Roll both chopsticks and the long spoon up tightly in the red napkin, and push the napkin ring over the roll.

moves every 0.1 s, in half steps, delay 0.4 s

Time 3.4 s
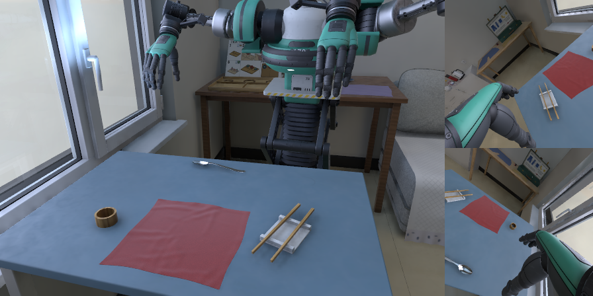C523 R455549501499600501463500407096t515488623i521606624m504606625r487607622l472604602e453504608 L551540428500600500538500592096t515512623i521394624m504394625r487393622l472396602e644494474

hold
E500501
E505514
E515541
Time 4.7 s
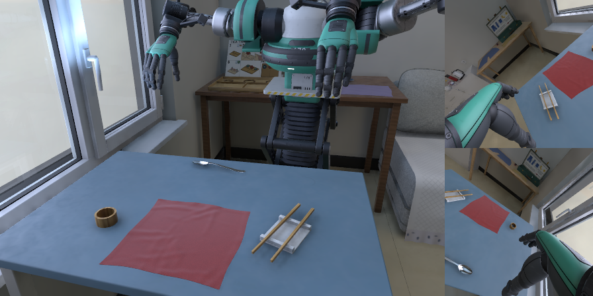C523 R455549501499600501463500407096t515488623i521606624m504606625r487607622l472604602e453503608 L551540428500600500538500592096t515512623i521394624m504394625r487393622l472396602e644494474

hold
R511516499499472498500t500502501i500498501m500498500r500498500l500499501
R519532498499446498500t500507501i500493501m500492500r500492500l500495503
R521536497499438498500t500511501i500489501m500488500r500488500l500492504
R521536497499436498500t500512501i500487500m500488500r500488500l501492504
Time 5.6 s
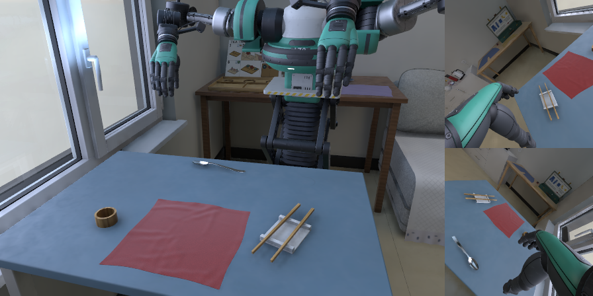C523 R459557500500600501506501400081t515498624i521594625m504595625r488595622l472597606e452505608 L551540428500600500538500592096t515512623i521394624m504394625r487393622l472396602e644493474

R522538496500436500500t500511500i500488500m500488500r500488500l500488500
R522538496500436500500t500510500i500495500m500495500r500495500l500489500
R521536497498436501500t500502500i500496500m500495500r500495500l500495500
R522536499498436501500t500502500i500498500l500496500
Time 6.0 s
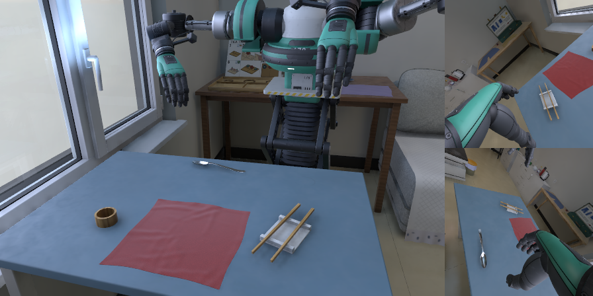C523 R464565500501600501552500414053t515512625i521579625m504581625r488581622l473586609e450517602 L551540428500600500538500592096t515512623i521394624m504394625r487393622l472396602e644493474

R522538499500436500500t500502500i500497500m500498500
R521538497500436500500t501512498i500493499m500497499e510546436
R522538496500436500500t500502500i500499500m500499500
R522538496500436500500i500501500
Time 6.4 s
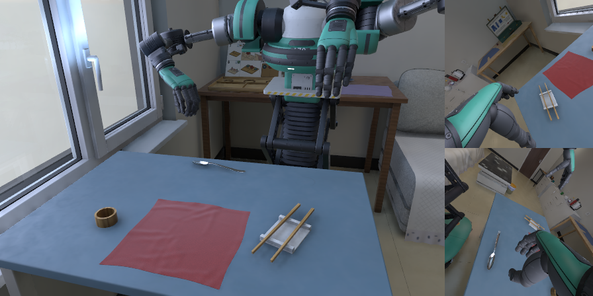C523 R469573499501600501586500448038t515519625i521572625m504573625r488573622l472576609e450532591 L551540428500600500538500592096t515512623i521394624m504394625r487393622l472396602e644493474

R521538497500436500500
R521538497498436501500i500502500
R522538496498438501500
R522538496500438500500e515506447
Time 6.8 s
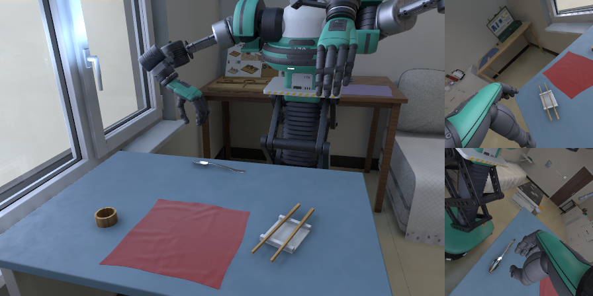C523 R473582498501600501600499495031t515524624i521569625m504571625r488572622l472574609e452542577 L551540428500600500538500592096t515512623i521394624m504394625r487393622l472396602e644493474

R523538498501436502500e509488447
R522536499500436500500e506478451
R521536497500436500500e507474453
R522538496498436501500e508474452
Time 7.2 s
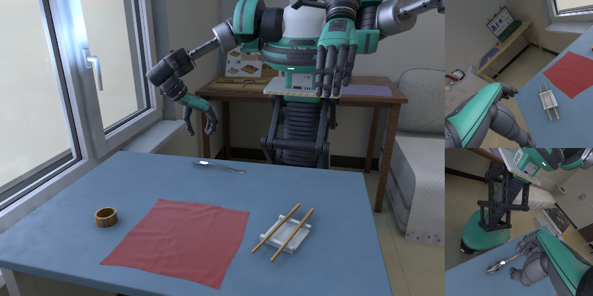C523 R478591497501600501591498541034t515522625i521571625m504571625r488572622l472574609e456546565 L551540428500600500538500592096t515512623i521394624m504394625r487393622l472396602e644493474

R523538498500436500500e511474453
R520536500499442498500e514482458
R513522499499464498500e511492475
hold
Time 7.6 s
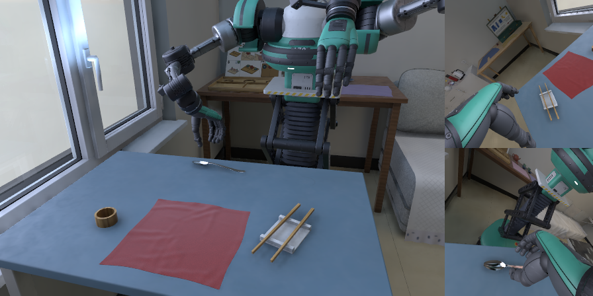C523 R483599497500600501561499579034t515522625i521571625m504571625r488572622l472574609e458541554 L551540428500600500538500592096t515512623i521394624m504394625r487393622l472396602e644493474

hold
hold
R504524498500498500500
R508546494500496500500
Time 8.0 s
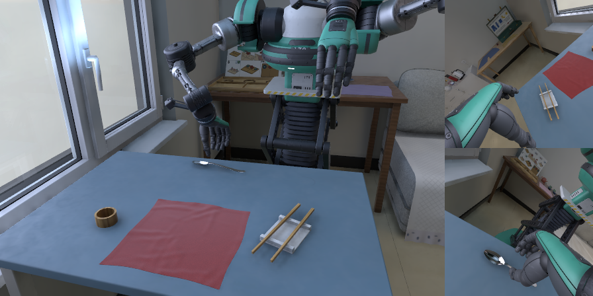C523 R486604496500600501536498593034t515522625i521571625m504571625r488572622l472574609e460538548 L552540428500600500538500592096t515512623i521394624m504394625r487393622l472396602e644493474

R506552495
R501546497
R500528500
hold
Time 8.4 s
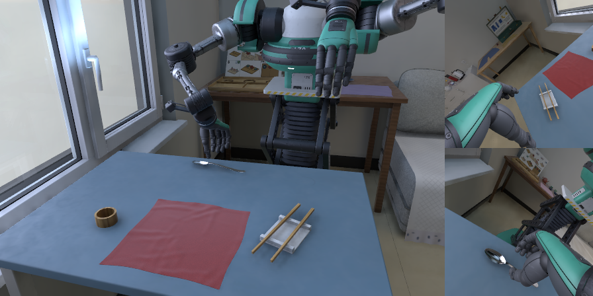C523 R487609496501600502535498594034t515522625i521571625m504571625r488572622l472574609e462541547 L551540428500600500538500592096t515512623i521394624m504394625r487393622l472396602e644493474

hold
hold
hold
hold
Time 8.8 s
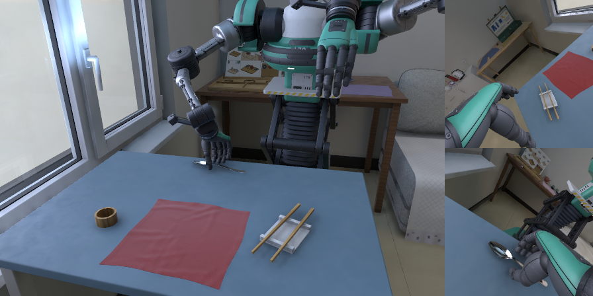C523 R487616495501600502535498594034t515522625i521571625m504571625r488572622l472574609e464543546 L551540428500600500538500592096t515512623i521394624m504394625r487393622l472396602e644493474

R500504500
R500508500
R501510502
R500500500
hold
R500500500
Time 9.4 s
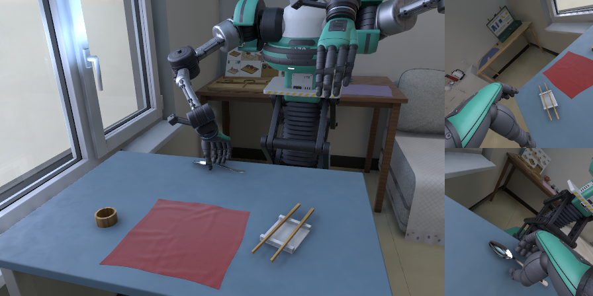C523 R487616495500600501535499594034t515523624i521571625m504571625r488572622l472574609e464543546 L551540428500600500538500592096t515512623i521394624m504394625r487393622l472396602e644493474

hold
hold
hold
Rt500503500i500498500m500497500r500497500l500497500
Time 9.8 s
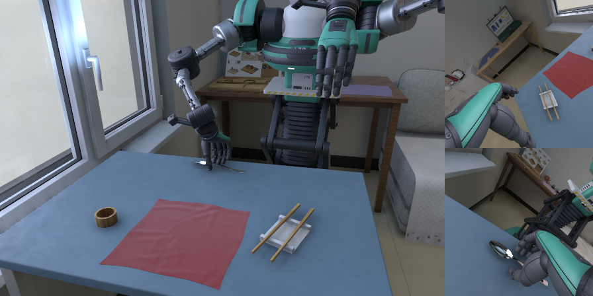C523 R487616495500600501535499594034t515522625i521571625m504571625r488572622l472574609e464543546 L551540428500600500538500592096t515512623i521394624m504394625r487393622l472396602e644493474

Rt500506500i500495500m500495500r500495500l500495500
Rm500495500r500495500l500495500
Rt500506500i500495500m500495500r500495500l500495500
R501500502t500505500i500495500m500495500r500495500l500495500
Rt500505500i500495500m500495500r500495500l500495500
Rt500505500i500495500m500495500r500495500l500495500
Rt500506500i500495500m500495500r500495500l500495500
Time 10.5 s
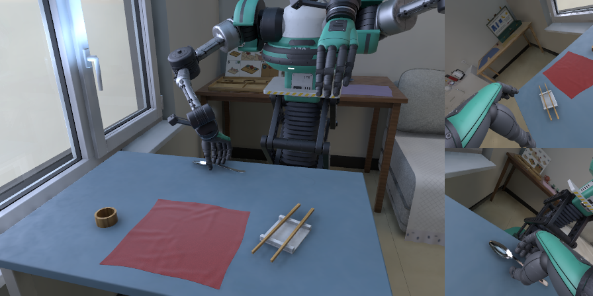C523 R487616495500600501535499594025t515526625i521567625m504567625r488567622l472570609e464543546 L551540428500600500538500592096t515512623i521394624m504394625r487393622l472396602e644493474

Rt500506500i500495500m500495500r500495500l500495500
Rt500506500i500495500m500495500r500495500l501495500
Rt500507499i500495500m500495500r500495500l501495500
Rt500507499i500495500m500495500r500494500l500495500
